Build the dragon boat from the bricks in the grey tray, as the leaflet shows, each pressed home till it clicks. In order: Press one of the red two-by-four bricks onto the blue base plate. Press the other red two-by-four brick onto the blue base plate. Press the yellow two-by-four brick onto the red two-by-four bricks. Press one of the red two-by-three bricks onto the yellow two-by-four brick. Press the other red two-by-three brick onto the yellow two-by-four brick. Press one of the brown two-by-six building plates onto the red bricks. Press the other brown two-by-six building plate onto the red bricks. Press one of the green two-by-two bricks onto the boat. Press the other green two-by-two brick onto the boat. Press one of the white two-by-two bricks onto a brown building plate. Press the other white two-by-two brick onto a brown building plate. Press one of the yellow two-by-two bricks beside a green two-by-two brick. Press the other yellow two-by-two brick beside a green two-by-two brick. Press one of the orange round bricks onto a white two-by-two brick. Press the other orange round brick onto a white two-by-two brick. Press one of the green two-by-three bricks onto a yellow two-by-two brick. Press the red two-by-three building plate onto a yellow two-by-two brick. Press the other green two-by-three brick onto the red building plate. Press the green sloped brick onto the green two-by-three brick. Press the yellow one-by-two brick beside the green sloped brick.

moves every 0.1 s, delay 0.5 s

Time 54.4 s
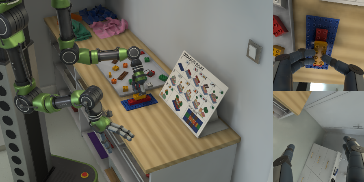C534 R482785570568566469560425473126t500425646i512574647m488574647e380762618 L503824718500600499543499410015t500516629i512485631m488484631e410762725

L496514501500500502500
L496517501
L495519502501500502500
hold
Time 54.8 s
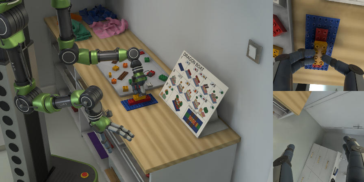C534 R482785570568566469560425473126t500425646i512574647m488574647e380762618 L503826718501600499544499410015t500516629i512485631m488484631e410762725

hold
hold
hold
L497507501500500501500t500497500i500503500m500503500
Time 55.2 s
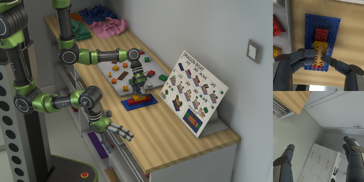C534 R481785570568566469560425473126t500425646i512574647m488574647e380762618 L503827718500600499544499410015t500516628i512484630m488484630e411762725

L499500501500500500500t500500501i500501500m500501500
L499497500t500502500i500499500m500499500
L499495500t500503500i500497500m500497500
L499492500t500503500i500496500m500496500
L499488501
L499482502t500502501i500497500m500497500
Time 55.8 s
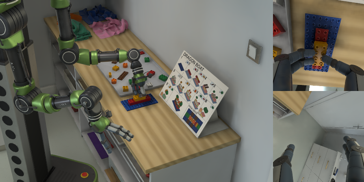C534 R481785570568566469560425473126t500425646i512574647m488574647e380762618 L503827718500600499544499410015t500516627i512484629m488484630e410762725

L500477505500499500500t500502502i500498501
L503474515500496500500t500502502m500499501
L507475529500492500500t500502501
L512481549500488500500
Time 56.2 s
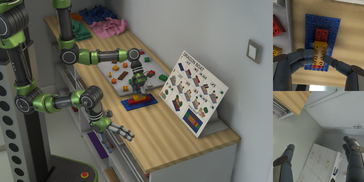C534 R482785570568566469561425473126t500425646i512574647m488574647e380762618 L504826718500600499544499410021t500519627i512481629m488481630e410762725

L516487565500484500500
L519493578500482500500
L520495584500482500500
L521496586501483500500
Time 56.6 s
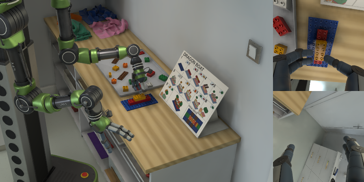C534 R482785570568566469560425473126t500425646i512574647m488574647e380762618 L504819720500600499546499411025t500521629i512479630m488479630e410762725

L521496587501484500500
L521497586501485500500
L520498583501487500500
L517503572501489500500
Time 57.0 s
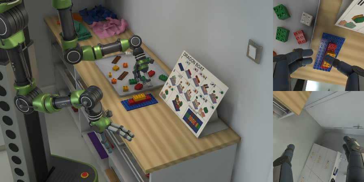C534 R482785570568566469560425473126t500425646i512574647m488574647e380762618 L508815737501600499558499419026t500522629i512479630m488479631e415762727

L514508559501491500500
L508516539
L504519522501497500500
L501516509
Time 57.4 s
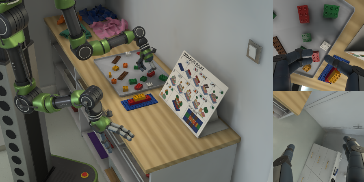C534 R482785570568566469560425473126t500425646i512574647m488574647e380762618 L515814765501600499572499431026t500522629i512479630m488479631e427760735

hold
hold
hold
hold
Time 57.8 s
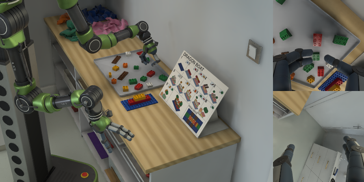C534 R482784570568566469561425473126t500425646i512574647m488574647e380762618 L521817787500600499579499439026t500522629i512479630m488479631e438755747

hold
L499499499
L499499498
hold
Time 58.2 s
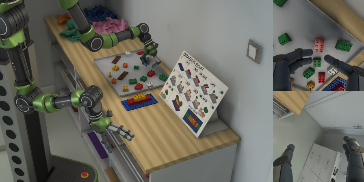C534 R482785570568566469561425473126t500425646i512574647m488574647e380762618 L521821788500600499580499440026t500522629i512479630m488479631e438755747

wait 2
L499504499
L499510499500499500500
L499519499
L499525499
L499526499
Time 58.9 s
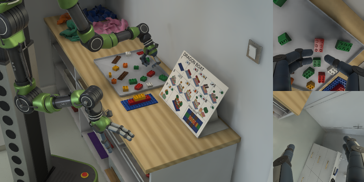C534 R482785570568566469561425473126t500425646i512574647m488574647e380762618 L521821788500600500580499440026t500522629i512479630m488479631e438755747

L499522500
L499513500
hold
hold
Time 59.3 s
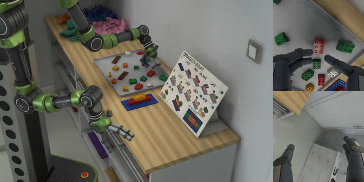C534 R482785570568566469561425473126t500425646i512574647m488574647e380762618 L521826788500600499580500440026t500522629i512479630m488479631e439755747

hold
Lt500496500i500504500m500504500
L499500499t500495500i500505500m500505500
Lt500495500m500505500
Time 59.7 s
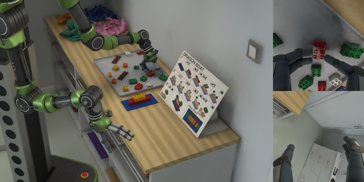C534 R482785570568566469561425473126t500425646i512574647m488574647e380762618 L521832788500600499580500440026t500522629i512479630m488479631e440754748

Lt500495500i500505500m500505500
Lt500495500i500505500m500505500
L499499500t500495500i500505500m500501499
Lt500498498i500501499m500502498
Lt500496497i500502498m500504497
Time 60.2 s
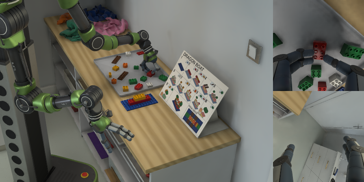C534 R482785570568566469561425473126t500425646i512574647m488574647e380762618 L521832788500600499580500440018t500518629i512483630m488483631e440754748

Lt500494495i500504497m500505497
Lt500495497i500503498m500504498
Lt500496498i500502499m500504499
hold
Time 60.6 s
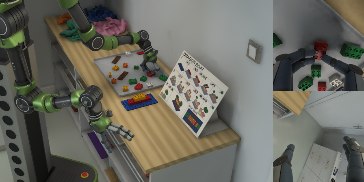C534 R482785570568566469560425473126t500425646i512574647m488574647e380762618 L521832788500600499580499440014t500516630i512485631m488484631e440754748

hold
L499489499
L499478498
L498467490500501500500
L497462480500503500500
L495466461500506500500
L493473445500510500500t500495497
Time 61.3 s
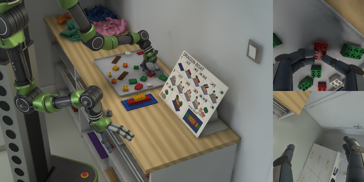C534 R482785570568566469561425473126t500425646i512574647m488574647e380762618 L521832788500600499580500440015t500516629i512485631m488484631e440754748

L492481430500513500500i500503498m500504498
L491485421500515500500t500494497m500505498
L490487415500516500500i500504498
L490489414499517500500
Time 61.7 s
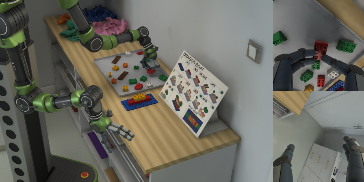C534 R482785570568566469561425473126t500425646i512574647m488574647e380762618 L521822784500600500579499439015t500516629i512485631m488484631e436757744

L490490415499518500500
L491492419499518500500
L492497430499516500500
L493505444499513500500
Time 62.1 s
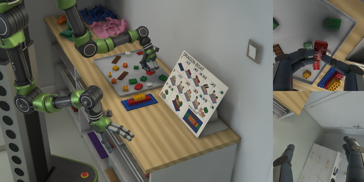C534 R482785570568566469561425473126t500425646i512574647m488574647e380762618 L519816766500600500572500430015t500516629i512485630m488484631e430759737

L495514463499509500500
L497519479
L499515491t500496498i500502499m500504498
hold
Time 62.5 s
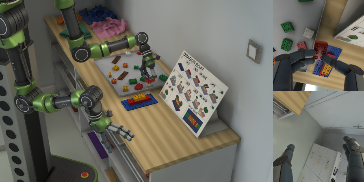C534 R482785570568566469560425473126t500425646i512574647m488574647e380762618 L516813735500600500555500416015t500516629i512485630m488484631e422761728

hold
L499500500
hold
hold
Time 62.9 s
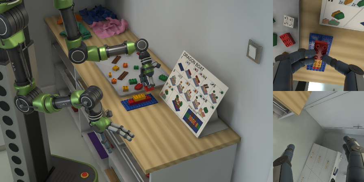C534 R482785570568566469561425473126t500425646i512574647m488574647e380762618 L515816723500600500546500411015t500516629i512485630m488484631e421761727

hold
hold
L499500501
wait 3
L499505501499500501500
L499510501499500503500
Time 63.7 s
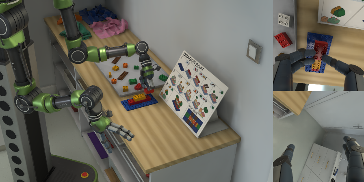C534 R482785570568566469561425473126t500425646i512574647m488574647e380762618 L515819723500600500546500411015t500516629i512485630m488484631e421761727

L498514501
L498513500499500502500
L498510500
L498506500
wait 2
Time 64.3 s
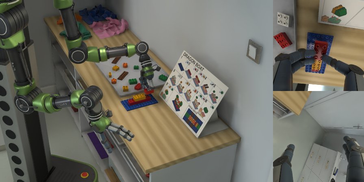C534 R482785570568566469560425473126t500425646i512574647m488574647e380762618 L515820723499600499546499411015t500516629i512485630m488484631e422761727

hold
hold
hold
L499501500
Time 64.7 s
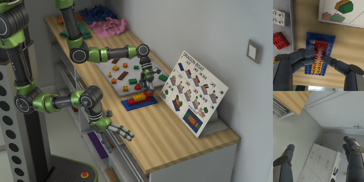C534 R482785570568566469560425473126t500425646i512574647m488574647e380762618 L515824723497600498546500411015t500516629i512485630m488484631e423761727

L498502499
L498503499
L498504499
L499504500
L499504500
L498507501
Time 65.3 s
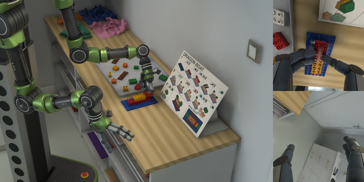C534 R482785570568566469561425473126t500425646i512574647m488574647e380762618 L514824723497600498546500411015t500516629i512485630m488484631e423761727

L497510501500501501500
L497512501i500503499
L496512501t500495498m500505498
L497511501i500504499
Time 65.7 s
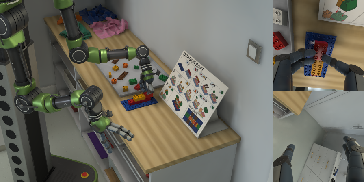C534 R482785570568566469560425473126t500425646i512574647m488574647e380762618 L514826723497600498546500411015t500516629i512485630m488484631e422761727

hold
hold
hold
L498505501t500497499i500502500m500503499
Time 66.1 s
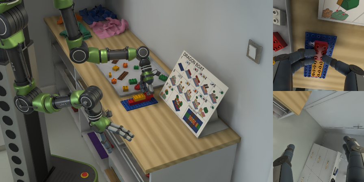C534 R481785570568566469560425473126t500425646i512574647m488574647e380762618 L514827723497600498545499411015t500516628i512485630m488484631e423761727

L499500501500500500500t500500501i500501500m500501500
L500497501t500502500i500499500m500498500
L500495500t500503500i500497500m500497500
L500492500t500504500i500496500m500496500
R498499500 L499488500i500496500m500496500
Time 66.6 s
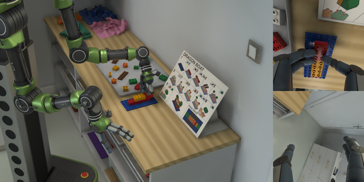C534 R481785570568566469560425473126t500425646i512574647m488574647e380762618 L514827723498600498545499411015t500516628i512485629m488484630e423761727

L498483501500499500500t500502501i500497501
L497478504t500502501i500498501
L495475512500495500500
L492475522501491500500t500501501
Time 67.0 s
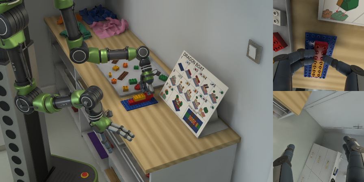C534 R482785570568566469561425473126t500425646i512574647m488574647e380762618 L514827723498600498545499411019t500518628i512483629m488482631e423761727

L488479536501483499500
L483484548501476499500
L480490556501471499500
L480495558501470499500
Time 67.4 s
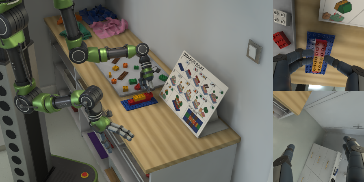C534 R482785570568566469560425473126t500425646i512574647m488574647e380762618 L514820724498600498547499412025t500522629i512480630m488479631e421761727

L482503552502474499500
L486509542502480499500
L490516527501488500500
L494519515501493500500
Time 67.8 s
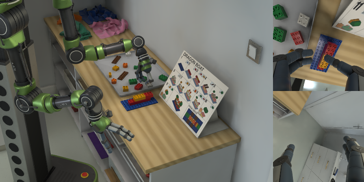C534 R482785570568566469560425473126t500425646i512574647m488574647e380762618 L509814737499600498565499424026t500522629i512480630m488479631e416762727

L497515507
hold
L499503501
hold
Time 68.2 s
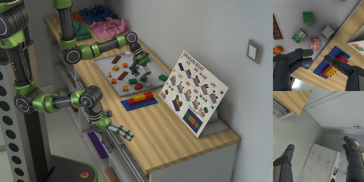C534 R482785570568566469560425473126t500425646i512574647m488574647e380762618 L504816752500600499582499443026t500522629i512480630m488479631e412762726

hold
hold
L499505500
L499511500500501500500
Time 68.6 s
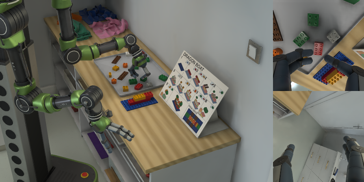C534 R482785570568566469561425473126t500425646i512574647m488574647e380762618 L504820754500600499584500445026t500522629i512480630m488479631e411762726

L499520501
L500526501
L500526501
L500522501
L499514500
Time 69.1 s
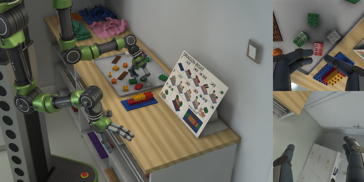C534 R482785570568566469560425473126t500425646i512574647m488574647e380762618 L504822754500600500584500445026t500522629i512480630m488479631e411762726

hold
hold
hold
hold
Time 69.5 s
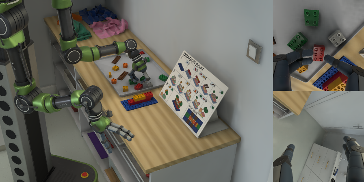C534 R482785570568566469561425473126t500425646i512574647m488574647e380762618 L504829754500600499583500445026t500522629i512480630m488479631e412762727

Lt500496500i500504500m500504500
Lt500495500m500505500
Lt500495500i500504500m500505500
Lt500495500i500504500m500505500
Lt500495500i500504500m500505500
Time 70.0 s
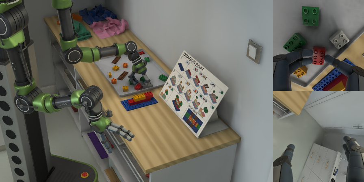C534 R482785570568566469560425473126t500425646i512574647m488574647e380762618 L504832754500600500583500445026t500522629i512480630m488479631e413762727

Lt500497500i500504500m500502500
Lt500498499i500501500m500502499
L499500500500501500500t500496497i500502499m500503498
Lt500494496i500503498m500505497
Lt500495497m500504498
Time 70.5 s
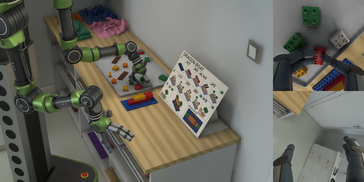C534 R482785570568566469561425473126t500425646i512574647m488574647e380762618 L504832754500600500583500445015t500516630i512484630m488484631e413762727

Lt500496497i500502498m500503498
hold
hold
Lt500496498i500502499
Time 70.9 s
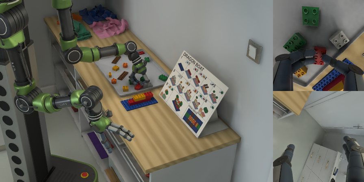C534 R482785570568566469560425473126t500425646i512574647m488574647e380762618 L504832754500600500583500444015t500516630i512485631m488484631e413762727

hold
hold
L499487500
L498475497
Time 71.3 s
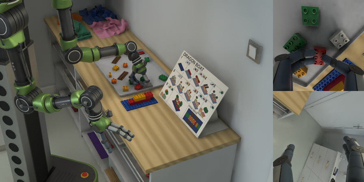C534 R482785570568566469560425473126t500425646i512574647m488574647e380762618 L504832754500600500583500444015t500516629i512484630m488484631e413762727

L496464488500504500500
L492460476500508500500
L486464456500515500500
L480470438500521500500i500503499m500504498
L477477425500527500500t500495498
L475482421499530500500t500494497i500504498m500505498
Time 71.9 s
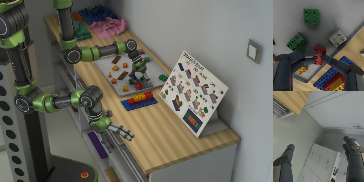C534 R482785570568566469561425473126t500425646i512574647m488574647e380762618 L504828754500600500583500444015t500516629i512484630m488484631e412762727

L477491428499528500500
L481500441499523500500
L487511460499515500500
L492518476499509500500
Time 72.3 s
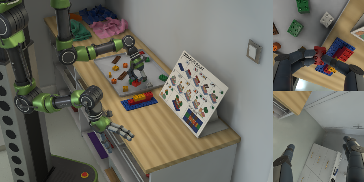C534 R482785570568566469560425473126t500425646i512574647m488574647e380762618 L500816739500600500572500431015t500516629i512485630m488484631e406762724

L496516489
Lt500496498i500502499m500504498
hold
L499501500
